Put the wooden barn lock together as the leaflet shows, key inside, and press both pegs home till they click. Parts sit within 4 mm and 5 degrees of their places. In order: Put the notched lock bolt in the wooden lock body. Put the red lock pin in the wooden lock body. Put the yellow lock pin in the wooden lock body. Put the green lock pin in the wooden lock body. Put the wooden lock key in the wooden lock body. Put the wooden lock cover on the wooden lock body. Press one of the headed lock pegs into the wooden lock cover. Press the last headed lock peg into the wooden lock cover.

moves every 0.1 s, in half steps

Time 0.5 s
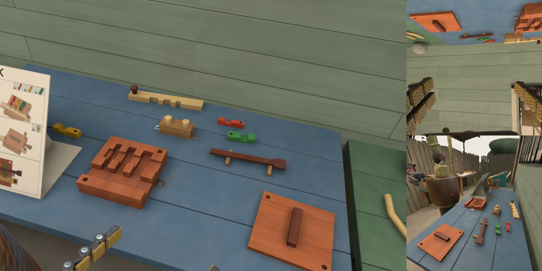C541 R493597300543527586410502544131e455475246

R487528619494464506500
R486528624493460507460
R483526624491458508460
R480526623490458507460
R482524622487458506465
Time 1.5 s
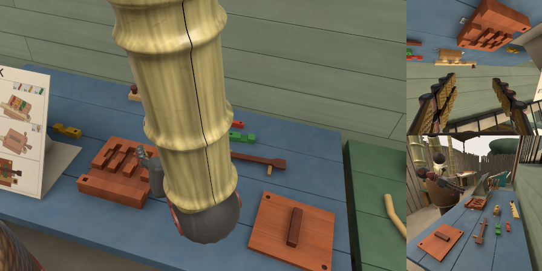C541 R485612362471548583405490472065e476479299

R483522619477456498500
R484524618475458495500
R484524618475458490500
R484524618473458489500
R484524618474458486500
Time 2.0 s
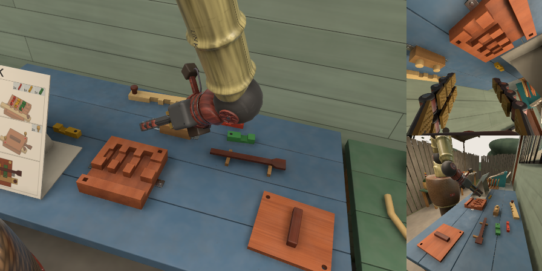C541 R481620396445567549424483437065e474483328

R484524618475460483500
R486526617477462479500
R486526617478462474500
R486526617480462470500
R487526619482462469500
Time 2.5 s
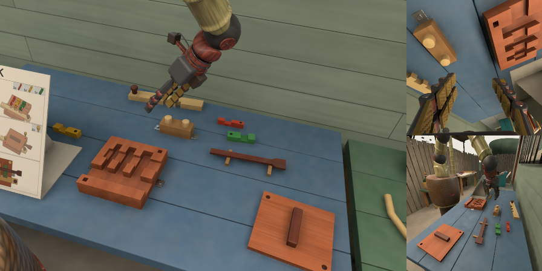C541 R478628427449585513447481417065e466494355

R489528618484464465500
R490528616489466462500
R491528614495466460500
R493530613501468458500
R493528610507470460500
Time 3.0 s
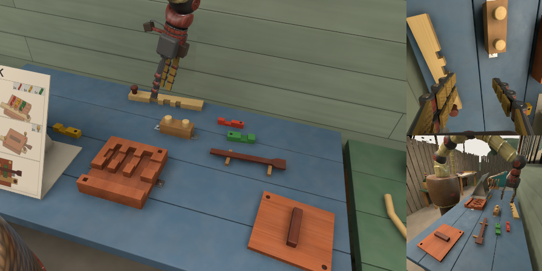C541 R475636455476597495467487406065e452512377

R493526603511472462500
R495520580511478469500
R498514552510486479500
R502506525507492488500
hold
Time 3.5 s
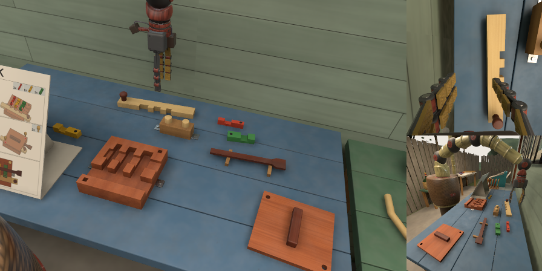C541 R474641474500600499482499402065e442522386

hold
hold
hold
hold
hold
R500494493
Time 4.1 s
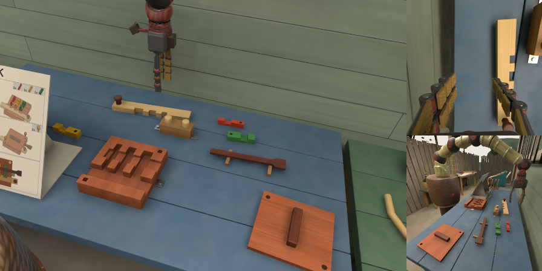C541 R474642474500600500483500402065e442522386

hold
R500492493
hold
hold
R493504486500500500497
